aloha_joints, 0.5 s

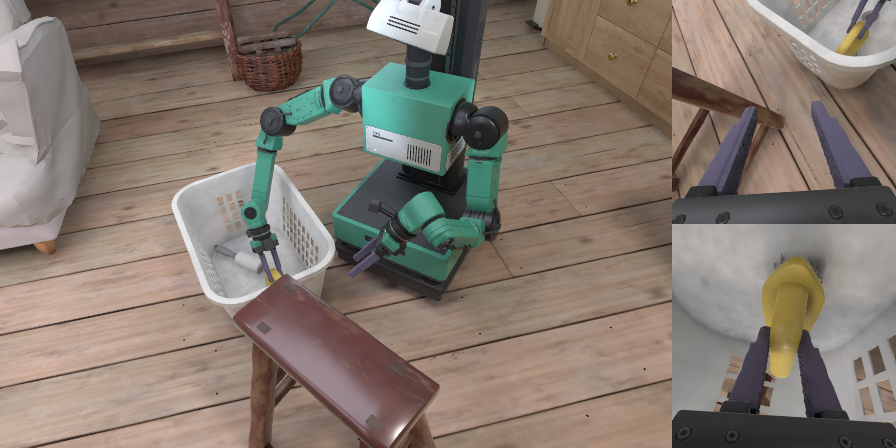R joints 38 65 -98 67 -20 27 51, 410 -301 73, 29 46 -84, -92 37 -12, 26. L joints 13 12 -1 118 -134 96 -52, 450 47 370, 39 -57 -73, -91 -36 -21, 56. Torso joints 166. Camera 1066 459 1217, -58 -44 -69, -55 83 -7
[0.221, 0.214, -0.022, 2.053, -2.338, 1.669, -0.911, 0.69, 0.671, 1.129, -1.711, 1.175, -0.346, 0.477, 0.891, 0.32, 0.166]

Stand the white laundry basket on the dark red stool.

[0.220, 0.214, -0.022, 2.053, -2.337, 1.668, -0.911, 0.69, 0.670, 1.124, -1.712, 1.175, -0.350, 0.465, 0.892, 0.65, 0.166]
